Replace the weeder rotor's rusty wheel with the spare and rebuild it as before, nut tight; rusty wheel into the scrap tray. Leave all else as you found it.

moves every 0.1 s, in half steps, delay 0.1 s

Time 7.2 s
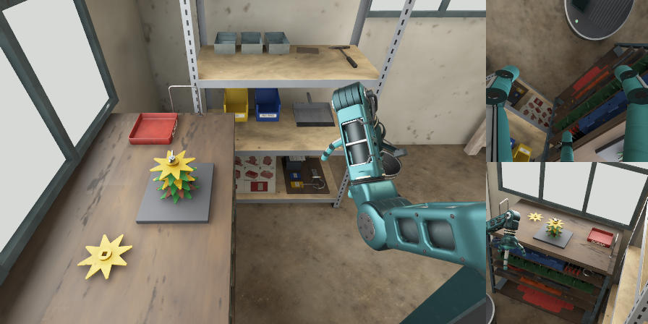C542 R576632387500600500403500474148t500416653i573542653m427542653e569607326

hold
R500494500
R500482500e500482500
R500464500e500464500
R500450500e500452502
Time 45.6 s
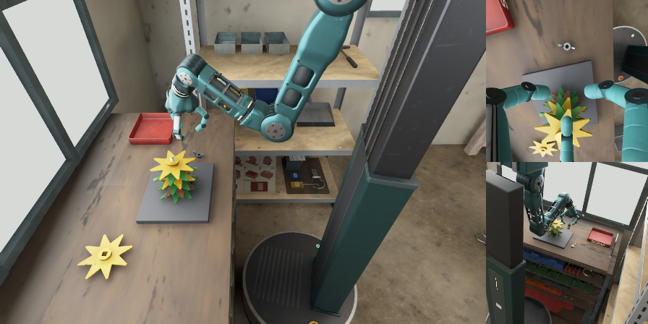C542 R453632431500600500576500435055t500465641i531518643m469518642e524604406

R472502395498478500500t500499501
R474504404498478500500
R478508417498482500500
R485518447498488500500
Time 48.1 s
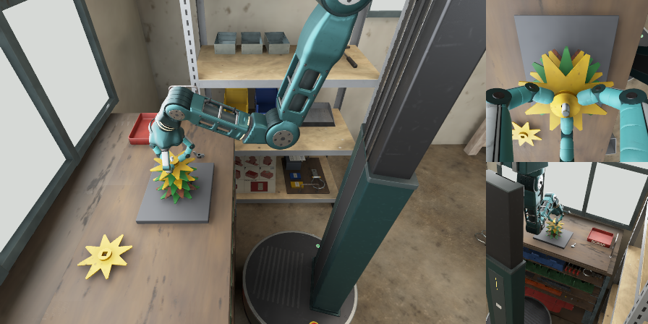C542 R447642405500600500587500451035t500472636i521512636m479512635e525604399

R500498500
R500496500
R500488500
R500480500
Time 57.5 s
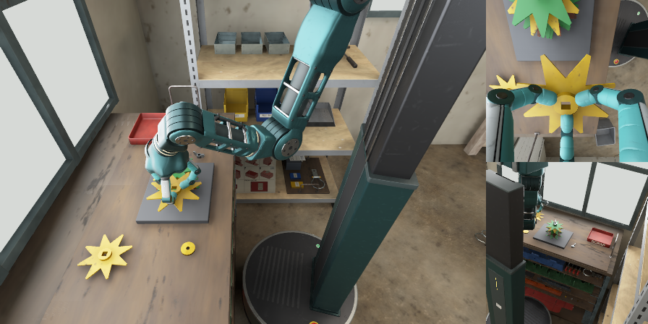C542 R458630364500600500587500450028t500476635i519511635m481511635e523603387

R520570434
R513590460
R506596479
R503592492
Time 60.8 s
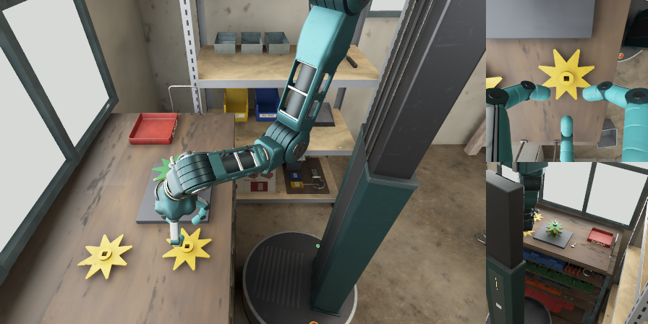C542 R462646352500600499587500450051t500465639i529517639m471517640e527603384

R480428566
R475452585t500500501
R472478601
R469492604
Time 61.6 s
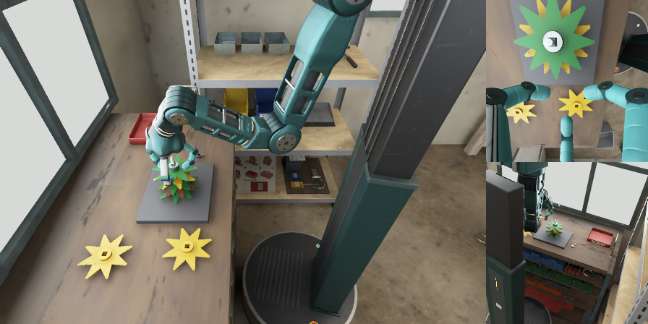C542 R451632389500600500587500451052t500465640i530517640m470517640e524604394

R475526585
R481544562
R490546531
R498534510
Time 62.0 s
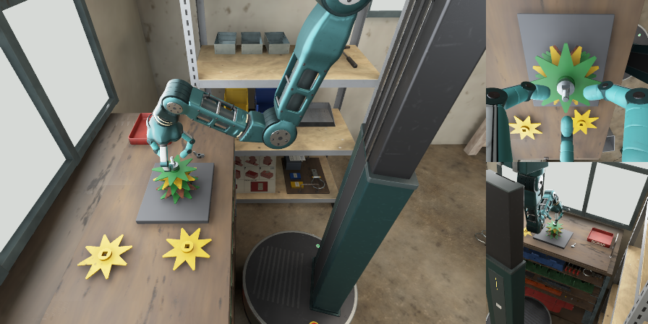C542 R447638405501600500587499451052t500465640i530517640m470517640e523604399

R500518500
hold
hold
hold
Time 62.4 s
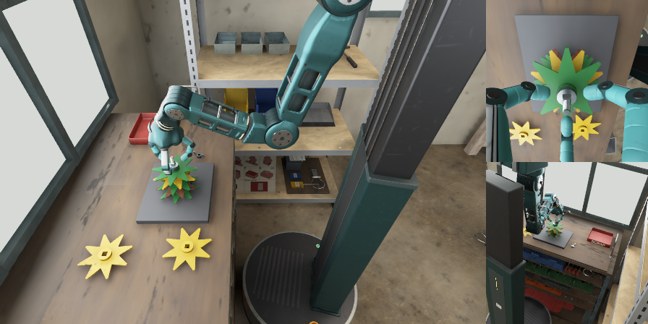C542 R446641405500600500587500451052t500465640i530517640m470517640e524604399

R502518500t500505496i496498496m504498496
R502534500
R502536500
R500526500i497498499m503498499
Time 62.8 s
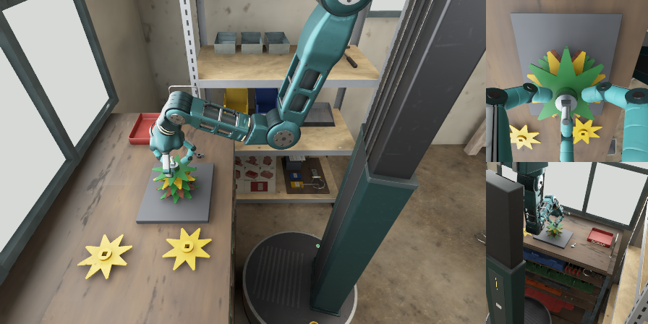C542 R447646405500600500587500451045t500470637i527515637m473515637e526605399

R500514500i496497500m504497500
Rt500501500
Rt500502500i496498500m504498500
Rt500505500i496498500m504498500
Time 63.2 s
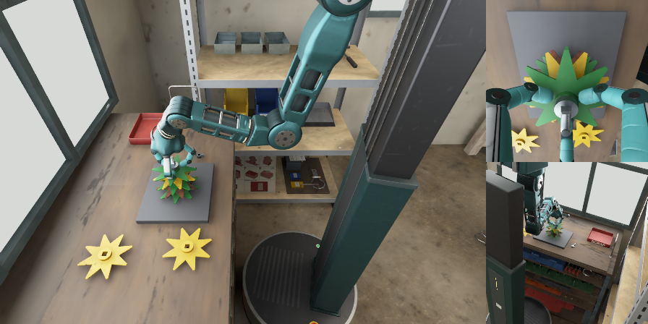C542 R447648405500600500587500451038t500471636i523513636m477513636e526605399

Rt500505500i496498500m504498500
Ri496498500m504498500
Rt500499500i501500500m504498500
Rt500504497i493496496m507496496
Rt500510494i486492490m513492490
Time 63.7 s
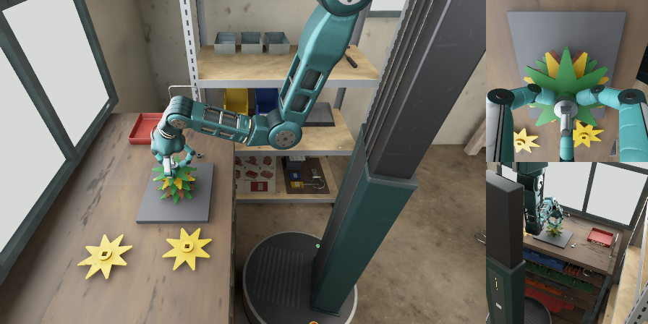C542 R447648405500600500587500451031t500474636i520512636m481511636e526605399

Rt500515491i480488485m518489485
Rt500512494i484491489m515491489
R500496502
R500488500
R500476500t500512493i484490488m516491488
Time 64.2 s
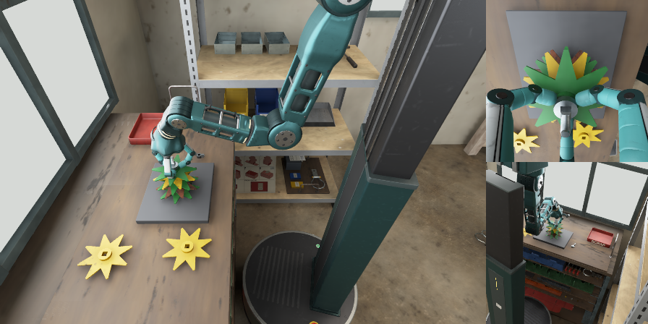C542 R447648405500600500587500451028t500476635i519511635m482510635e527605399

R498458500t500513492i482489487m518490487
R500444500
R500438500
R501440496m518490486
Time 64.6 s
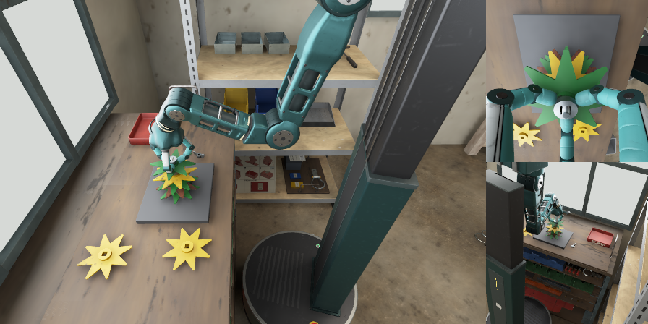C542 R447641405500600500587500451028t500476635i519511635m482510636e525604399

R505446481
R511452461
R520470432
R526488409
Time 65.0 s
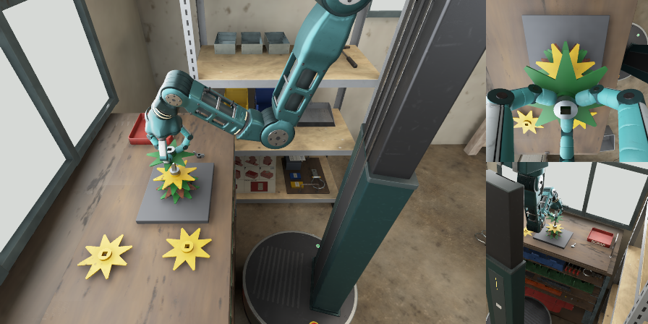C542 R448630401500600500587500451028t500476635i519511636m482510636e521603398

R530498398
R530500398
R528500397
R528504399
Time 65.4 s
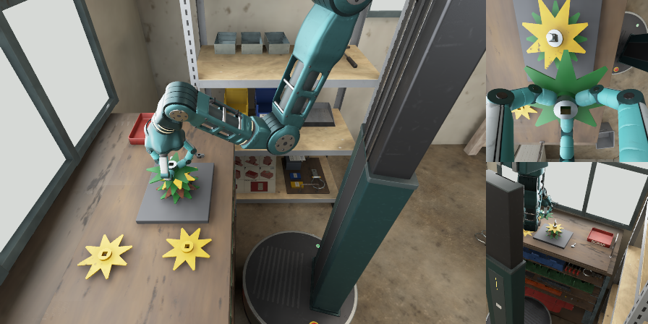C542 R453628381500600501587501451028t500476635i519511636m482510636e523603392

R530516402
R527532407
R524556421
R519576440
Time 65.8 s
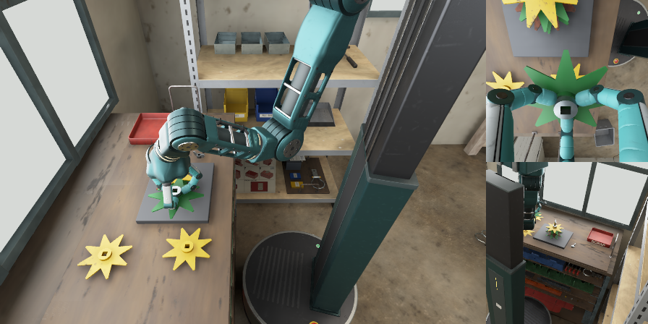C542 R459632361500600501587501451028t500476635i519511636m482510636e524603385

R513592464
R505600483
R501594494
R500582500
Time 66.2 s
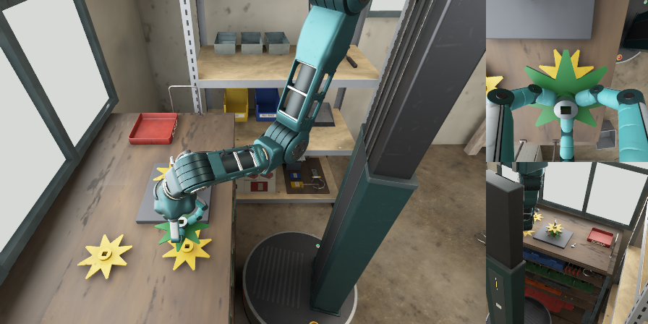C542 R462650351500600501587500451028t500476635i519511636m482510636e527603384

R500560502
R502538502
R500514502
hold
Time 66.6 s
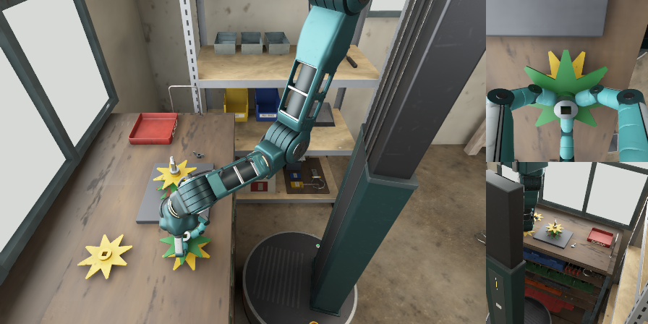C542 R462664351500600500587500451028t500476635i519511636m482510636e528604385

R500498500
hold
hold
R500504500
R500512500
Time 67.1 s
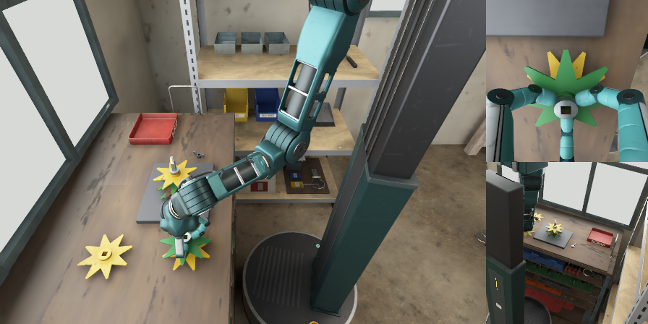C542 R462665351500600500587500451028t500476635i519511636m482510636e528604385

R500520500500502500500i482488486
R500524498i482488486
R502520498i482488486
R502514500i482488486
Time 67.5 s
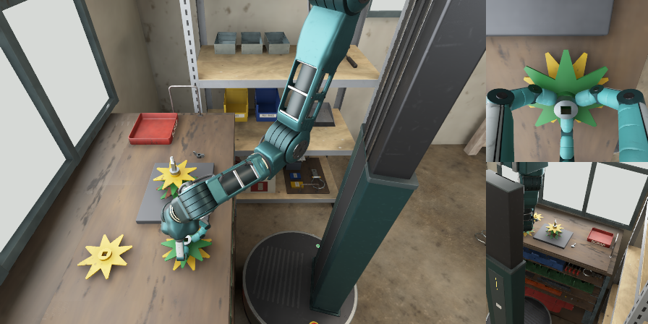C542 R462669351500600500587500450028t500476635i519511636m482510636e527603384

R500506500i482488486
Ri482488486
Ri482488486
Ri482488486
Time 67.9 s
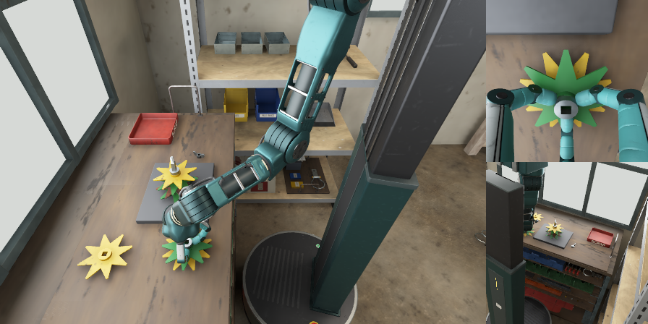C542 R462670351500600500587500450028t500476635i519511636m482510636e527603384

R500502500t500510494i486491490m514491490
Rt500504498i495497497m505497497
R502500500t500499500i500500501m500500501
Rt500498500i501501500m499501500
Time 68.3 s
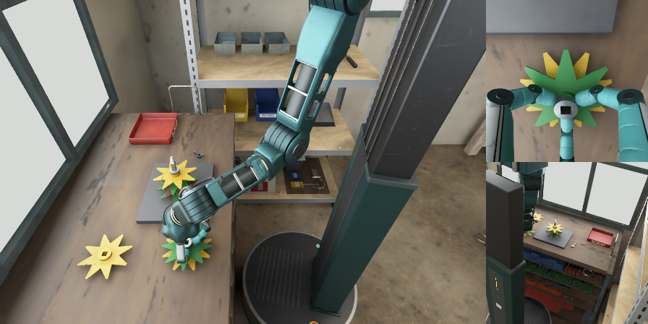C542 R462670351500600500587500450029t500475636i519511636m482511636e527603384

R500496500t500498500i502501500m498501500
R500480500t500498500m498501500
R500456500t500494501i505503500m494504500
R500428500t500491505i509505504m490506504
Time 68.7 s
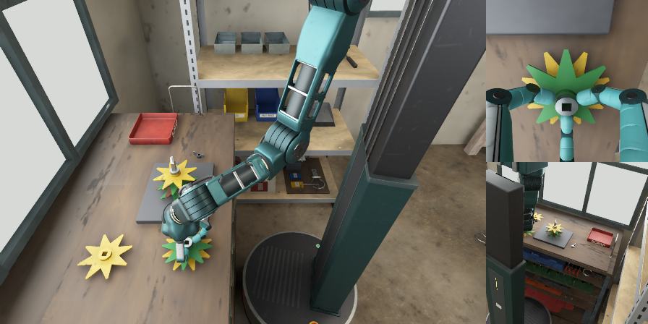C542 R462668351500600500587500450034t500473636i521512636m480512636e527603384

R500408502t500494504
R499394504t500497502
R496392509
R491400529
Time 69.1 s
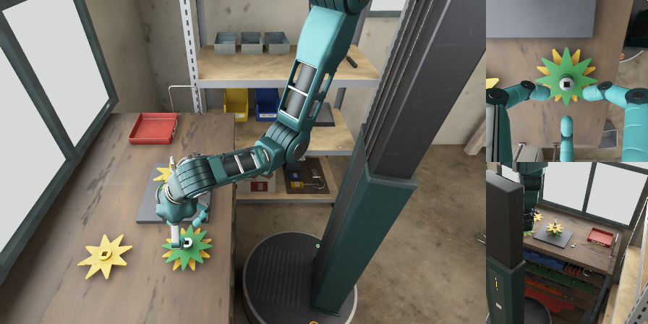C542 R462651351500600500587500450052t500465640i529517640m471517640e528603384

R484416554
R475442581
R472470601t500500501
R470490608
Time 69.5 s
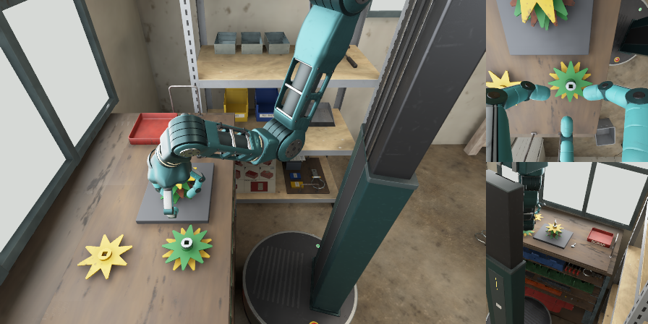C542 R458633364500600500587500450052t500465639i530517640m470517640e525603386

R468498608
R468502608
R469502606
R471510605
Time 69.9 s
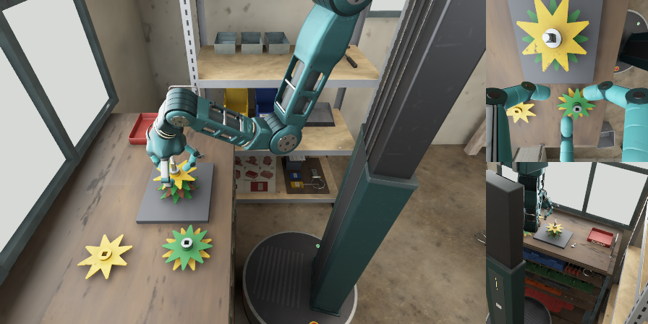C542 R452632387500600500587500450052t500465640i530517640m470517640e524604393

R473522597
R481550570
R489570537
R498564512
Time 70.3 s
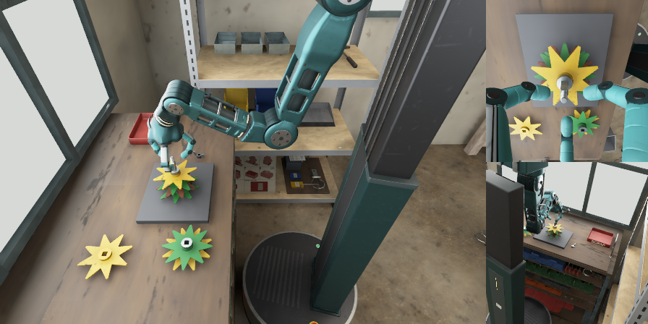C542 R447640405501600500587499450052t500465640i530517640m470517640e524604399

R500540502
R500518498
hold
R500502500
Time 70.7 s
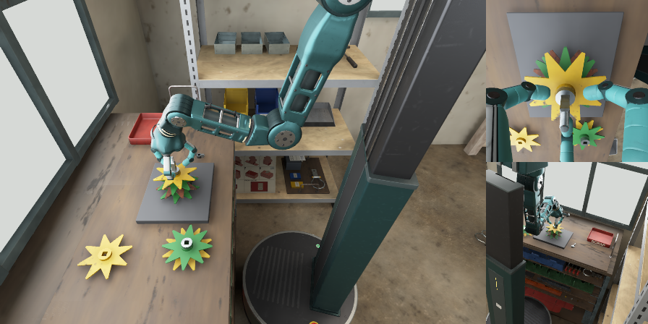C542 R447647405500600500587500450052t500465640i530517640m470517640e526605399

hold
R500502500t500502497i498499496m502499496
R498516500t500505496i496498496m504498496
R498532500i496498497m504498497
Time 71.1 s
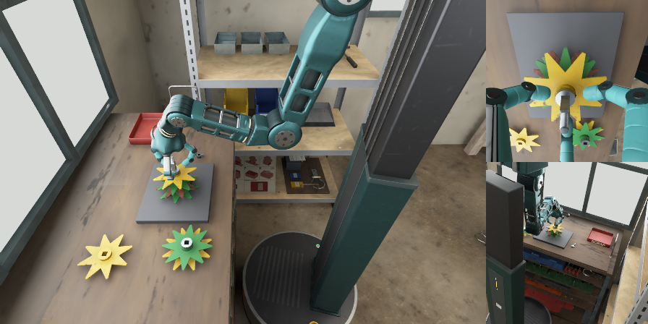C542 R447647405500600500587500450050t500467639i528516638m471517638e526605399

R498534500498500500500i496498499m504498499
R500524500i496498500m504498500
R500512500t500501500i496498500m504498500
R500504500i496498500m504498500
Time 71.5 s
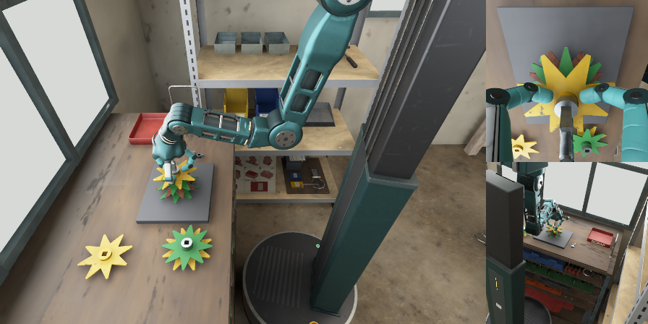C542 R446653405500600499587499450040t500470636i524514636m476514636e527605399

Rt500505500i496498500m504498500
Ri496498500m504498500
Ri496498500m504498500
Rt500503500i501500500m501499500
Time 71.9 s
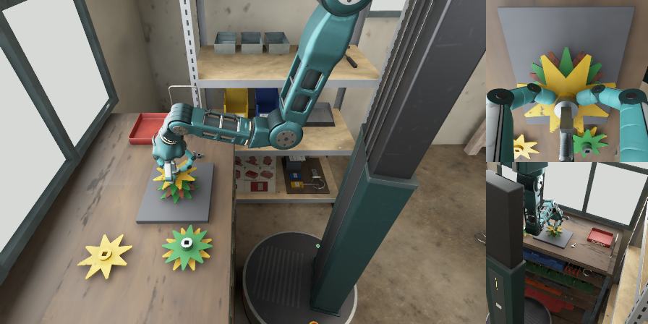C542 R446653405500600499587500450032t500475636i520512636m480512636e527605399

Rt500501499i497498498m504498498
Rt500507496i489494493m511494493
Rt500512492i482489487m518490487
Rt500513492i481489486m519489486
R500500500
R500496500i482489487
R500484500
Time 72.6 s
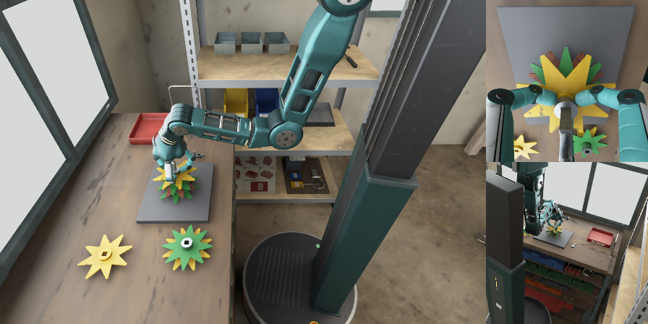C542 R447654405500600499587500450029t500476635i519511635m481511635e527605399

R498468500
R498444500
R500424500
R500416500
